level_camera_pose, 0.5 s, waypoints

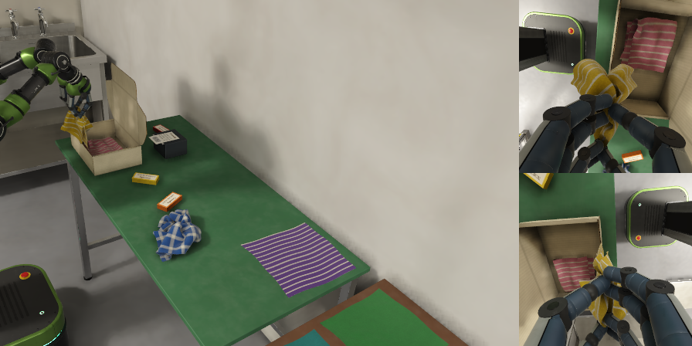R -628 812 1680, -7 99 9, -80 0 -61, 0, tips 0 -3 144, 12 6 145, -12 4 147. L -674 812 1741, 6 99 -9, 80 0 60, 0, tips 0 12 143, 12 -1 145, -12 0 146. Base. Camera 1071, 4 52 85, 100 -9 0
R343703670493599509420500439000t500500500i500500500m500500500 L331703685506599491580500560000t500500500i500500500m500500500 B500500500

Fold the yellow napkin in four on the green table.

Rt500526483i500481490m500476486 L331703686506599491580500560000t500476486i500518490m500522486 B500501500
